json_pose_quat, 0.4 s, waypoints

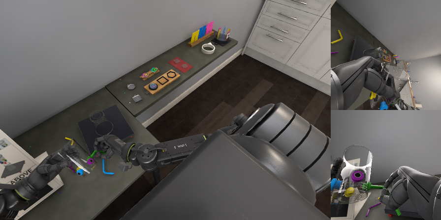R 431 -2 152, 40 79 -46, 90 -25 36, 0, tips 15 30 90, 16 43 91, 6 37 52, -9 36 47, -18 35 43. L 429 60 220, -38 -90 24, -78 44 45, 58, tips 17 -2 106, 17 -75 106, 3 -71 105, -10 -70 102, -23 -72 92. Base. Head -41 54. Camera 107 -48 702, 44 -38 -81, -66 -75 0
{"right": {"position": [0.431, -0.002, 0.152], "rotation": [0.173, -0.620, -0.588, -0.489], "gripper": 0.000, "thumb": [0.015, 0.030, 0.090], "index": [0.016, 0.043, 0.091], "middle": [0.006, 0.037, 0.052], "ring": [-0.009, 0.036, 0.047], "little": [-0.018, 0.035, 0.043]}, "left": {"position": [0.429, 0.060, 0.220], "rotation": [0.739, 0.454, -0.420, 0.269], "gripper": 0.058, "thumb": [0.017, -0.002, 0.106], "index": [0.017, -0.075, 0.106], "middle": [0.003, -0.071, 0.105], "ring": [-0.010, -0.070, 0.102], "little": [-0.023, -0.072, 0.092]}, "base": [0.000, 0.000, 0.000], "head": [-0.721, 0.949]}

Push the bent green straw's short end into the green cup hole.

{"right": {"position": [0.422, 0.007, 0.159], "rotation": [0.173, -0.622, -0.584, -0.492], "thumb": [0.015, 0.042, 0.085], "index": [0.020, 0.028, 0.077], "middle": [0.005, 0.037, 0.052]}, "left": {"position": [0.429, 0.059, 0.220], "gripper": 0.043, "thumb": [0.016, -0.042, 0.101], "index": [0.017, -0.053, 0.105], "middle": [0.004, -0.052, 0.100], "ring": [-0.010, -0.071, 0.102]}, "head": [-0.719, 0.948]}
